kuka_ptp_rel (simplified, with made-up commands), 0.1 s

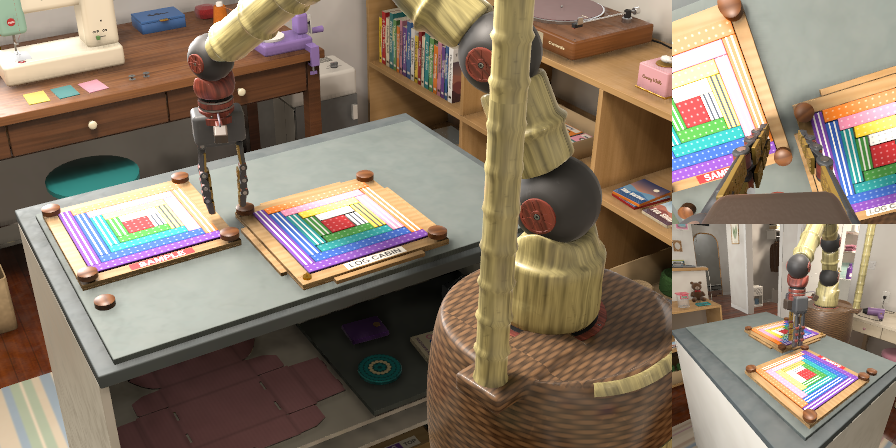R joints -14 27 23 78 0 52 41, 658 162 82, 0 0 -100, -45 -89 0, 46. Torso joints 213. Base. Camera -697 990 920, 68 -54 -50, -64 -77 -3

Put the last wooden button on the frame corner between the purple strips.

PTP_REL {A1 -1.91, A2 0.14, A3 -0.06, A4 -0.22, A5 0.16, A6 0.07, A7 1.82}
